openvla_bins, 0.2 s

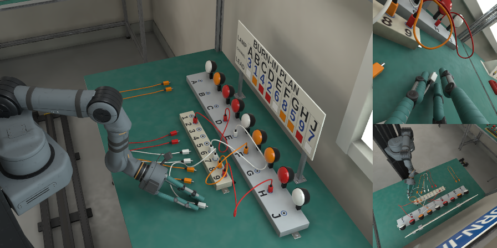R 37 259 1367, 88 47 8, 38 -59 -71, 30. Base. Camera 1945, -2 -73 -68

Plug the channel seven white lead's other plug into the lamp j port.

129 129 128 128 128 128 16 128 128 128
